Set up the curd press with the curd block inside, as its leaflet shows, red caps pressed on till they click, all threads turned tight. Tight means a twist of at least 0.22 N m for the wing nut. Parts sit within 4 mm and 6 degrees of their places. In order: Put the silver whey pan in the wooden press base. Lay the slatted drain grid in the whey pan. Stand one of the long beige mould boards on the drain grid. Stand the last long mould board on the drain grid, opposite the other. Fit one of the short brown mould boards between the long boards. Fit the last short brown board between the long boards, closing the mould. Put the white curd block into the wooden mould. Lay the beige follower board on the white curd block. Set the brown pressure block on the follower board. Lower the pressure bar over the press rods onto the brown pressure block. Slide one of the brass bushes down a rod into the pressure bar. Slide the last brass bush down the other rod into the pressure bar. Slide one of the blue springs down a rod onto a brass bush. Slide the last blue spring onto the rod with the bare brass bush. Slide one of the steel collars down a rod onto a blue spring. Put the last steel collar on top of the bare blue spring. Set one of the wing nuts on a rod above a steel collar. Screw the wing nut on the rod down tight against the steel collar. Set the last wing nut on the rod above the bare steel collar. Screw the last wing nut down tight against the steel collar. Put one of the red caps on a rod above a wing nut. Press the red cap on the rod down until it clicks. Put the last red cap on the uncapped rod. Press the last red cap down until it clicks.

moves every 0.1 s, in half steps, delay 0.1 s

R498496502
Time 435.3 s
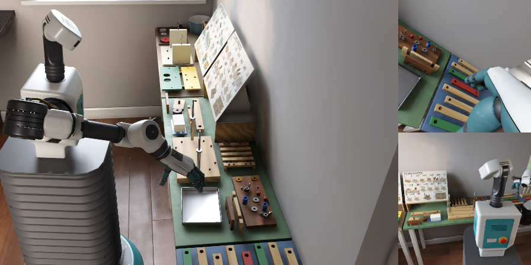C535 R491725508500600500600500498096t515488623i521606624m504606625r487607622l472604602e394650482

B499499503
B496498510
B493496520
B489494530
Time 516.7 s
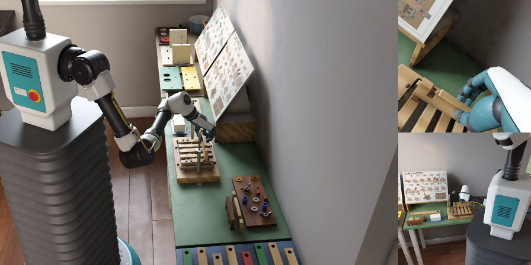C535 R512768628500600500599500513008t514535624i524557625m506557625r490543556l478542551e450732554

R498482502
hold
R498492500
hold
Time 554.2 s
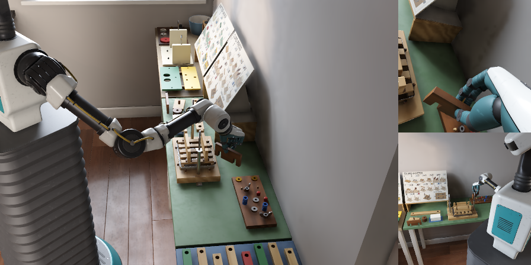C535 R533751592500600500563501578008t515536625i524558625m506559625r490542556l478542551e446711540

R459470597502460500500
R454474593500462500500
R450478594500462500500
R446484592500460500500
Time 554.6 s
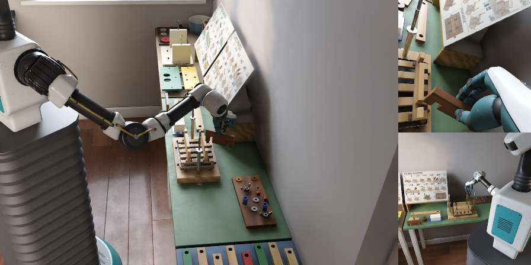C535 R526746611500600500540500592008t515536625i524558625m506559625r490542556l478542551e447712554

R442490590500460502500
R436500589500460502500
R434508583500462500500
R431518573500462500500
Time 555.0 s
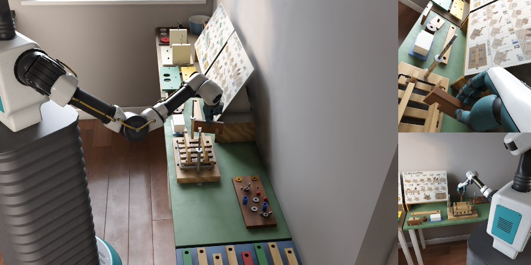C535 R513746631500600500510500600008t515536625i524558625m506559625r490542556l478542551e444713571

R434524561500466500500
R447522542502474500500
R464516525500482500500
R481508511500490500500
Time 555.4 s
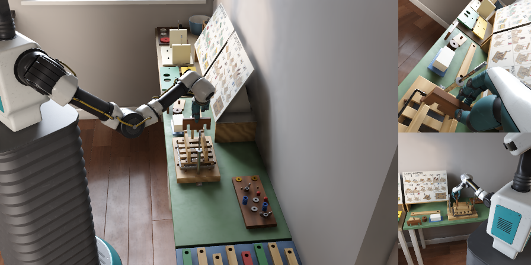C535 R503750640500600500492500600008t515536625i524558625m506559625r490542556l478542551e441715577

hold
hold
hold
R496498498
R496502498502502500500
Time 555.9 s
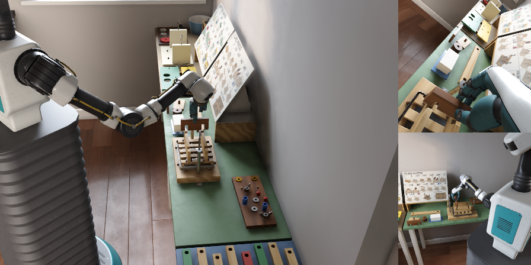C535 R501751641500600500489500599008t515536625i524558625m506559625r490542556l478542551e440716578

R496504496
R496506496504504500500
R496506498
R496508498
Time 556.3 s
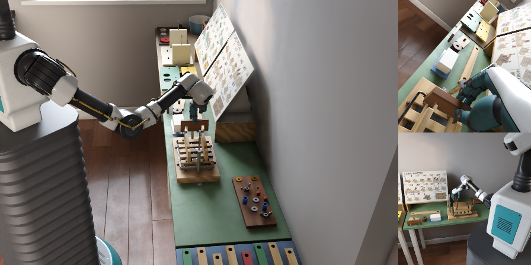C535 R501753641500600501491498600008t515536625i524558625m506559625r490542556l478542551e439717577

R496508500
R496510500
R496508500
R498508500
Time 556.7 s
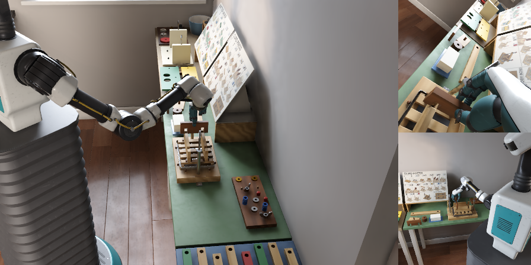C535 R501756641500600502491498600008t515536625i524558625m506559625r490542556l478542551e439717576

R498508500
R498508500
R496506500
R496508498
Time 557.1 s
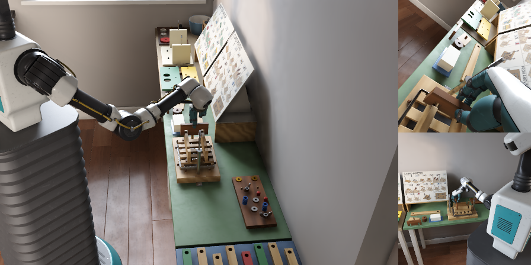C535 R501758641500600502491498600008t515536625i524558625m506559625r490542556l478542551e438718576

R496508498
R496508500
R496506500
Rt503511497i498494498m500494497r500501499
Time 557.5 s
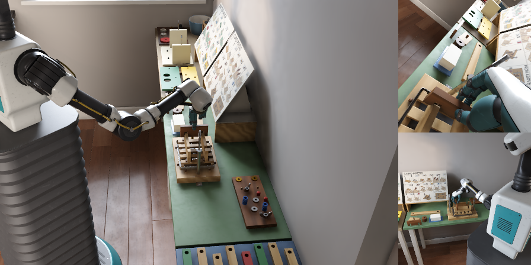C535 R501760641500600502491498600008t515536625i524558625m506559625r490542556l478542551e438718576

hold
hold
hold
R498500500
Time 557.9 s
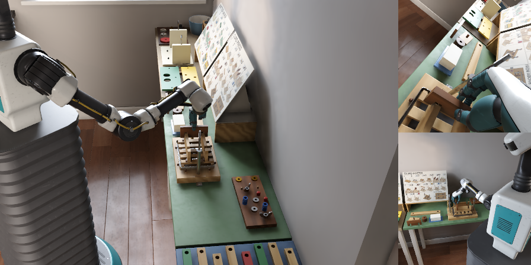C535 R501761641500600502491498600008t515535625i523558626m506558625r490543556l478542551e438718576

R498504500
R498508500
R498508500
R496508500
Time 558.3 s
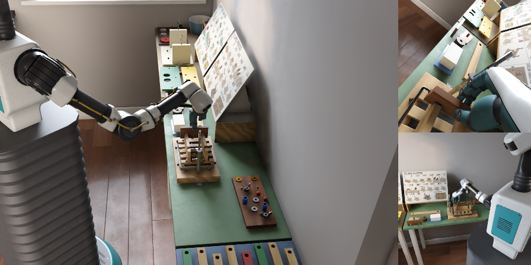C535 R501762641500600502491498600008t515535625i523558625m506558625r490543556l478542551e438718577

R496510498
R498496500t501511496m500496498
R496494498
hold
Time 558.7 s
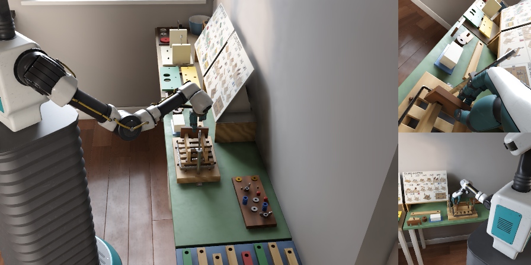C535 R501763641499600502491498600008t516535625i523558625m506558625r490543556l478542551e438718577

hold
hold
hold
R494494500502500498500
R494492500502500496500
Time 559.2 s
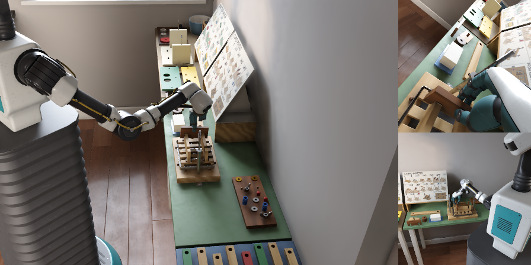C535 R501763641500600502491498600008t516535624i523558625m506558625r490543556l478542551e438718576

R494492498502500494500
R494490498502500494500
R494492500
R496492500500498496500
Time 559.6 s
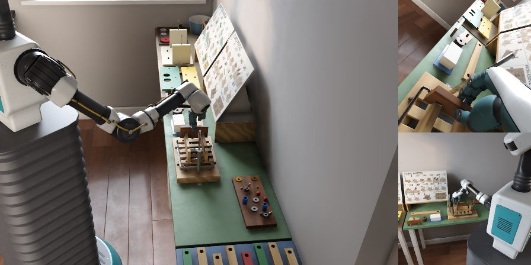C535 R501762640503600503491497600008t516535624i523558625m506558625r490543556l478542551e436720575

hold
hold
hold
hold
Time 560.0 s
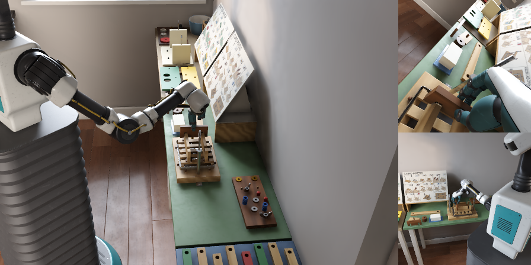C535 R501761641504600503490498599008t516535624i523558625m506558625r490543556l478542551e436720575

hold
R496498500
R496502500t500511497i500495499
R496506500502500498500
R498508500
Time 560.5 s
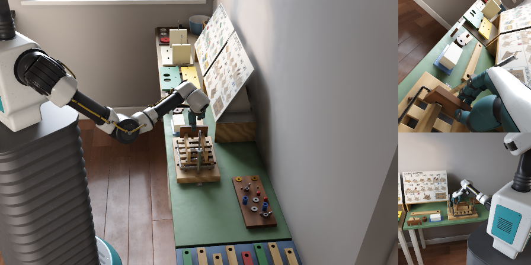C535 R501762641504600503490498599008t516535624i523558626m506558625r490543556l478542551e436720575

R498508498
R498508498
R498508500
R496508500
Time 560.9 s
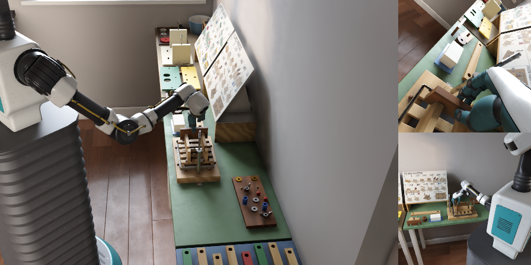C535 R501764640505600504490497599008t515535625i524558626m506558625r490543556l478542551e435721575

R496508500
R496508500
R498508500
R498508500
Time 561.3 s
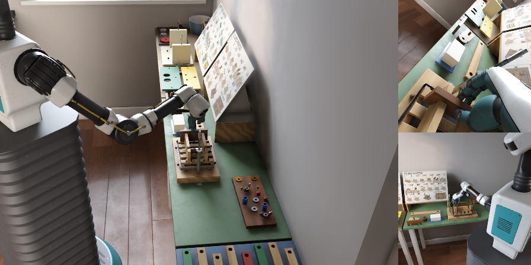C535 R501767641505600504490497599008t515535625i524558626m506558625r490543556l478542551e435721575

R498506500502500498500
R498506500
R498504498
hold
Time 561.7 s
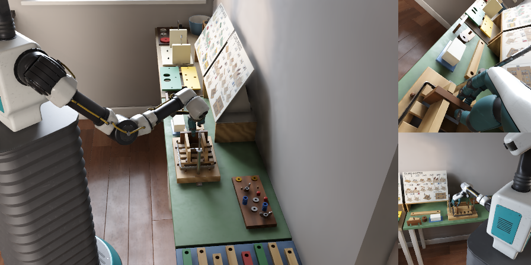C535 R501769641506600504490496599008t515535625i524558626m506558625r490543556l478542551e435721575

R496498500
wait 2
Rt500506498i499497499m500498499
Rt501500500i500499500m500499500
Rt500498500i500502500m500502500
Rt500496500i500505500m500504500
Rt500496500i500505500m500505500
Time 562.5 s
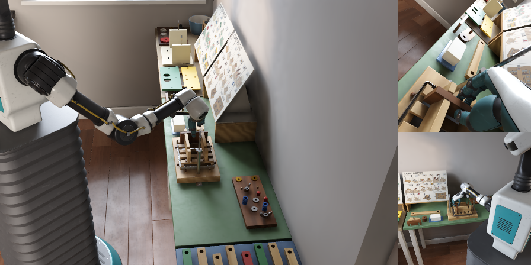C535 R501769641506600504490496599010t515534625i524558626m507559625r490543556l478542551e435721575

Ri500505500m500503500r500500501
Rr500499504l500499504
Ri500501499r500499503l500499503
Rr500498506l501498506
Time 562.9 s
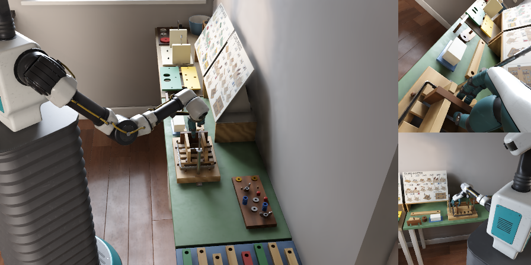C535 R501769641506600504490496599019t515530625i524564626m507563625r490542558l478541553e435721575

Rr500499504l500499503
Rr500500504l500500503
Rr500500503l500500502
Ri500499500
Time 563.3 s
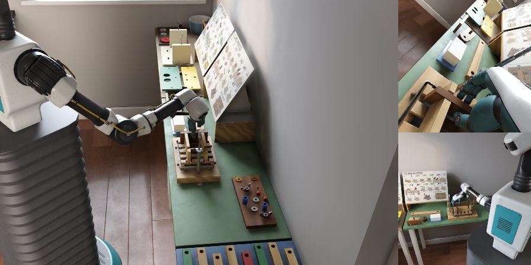C535 R501769641506600504490496599019t515530625i524564625m507563625r490541563l478540557e435721575

R498494500r500500502
R498480500r500500502l500500501
R496462498
R484448495500506502500
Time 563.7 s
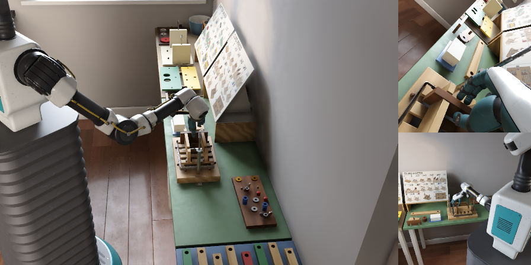C535 R501766641506600505490496599018t515530625i524563625m507563625r490541566l478540559e435721574

R469446490498514506500
R447452488499522510500
R429460489499528512500
R423474491499530514500
